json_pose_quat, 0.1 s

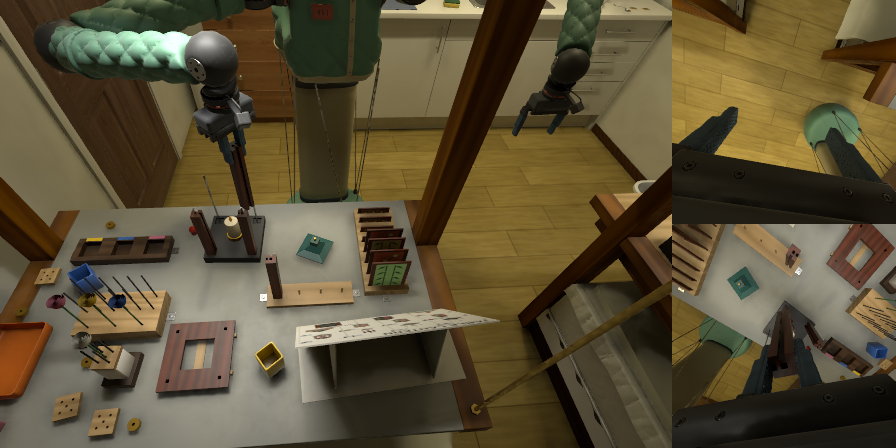R 694 -289 430, 0 0 -100, 70 -72 0, 26. L 478 598 284, 0 0 -100, 0 -100 0, 110. Base. Camera 1317 -161 937, -62 10 -78, 12 99 3
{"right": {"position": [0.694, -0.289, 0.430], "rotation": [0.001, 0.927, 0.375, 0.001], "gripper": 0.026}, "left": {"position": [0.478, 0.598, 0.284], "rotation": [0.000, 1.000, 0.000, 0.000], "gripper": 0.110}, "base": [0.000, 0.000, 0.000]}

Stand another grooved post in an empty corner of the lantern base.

{"right": {"position": [0.653, -0.324, 0.430], "rotation": [0.001, 0.965, 0.263, 0.000], "gripper": 0.010}}
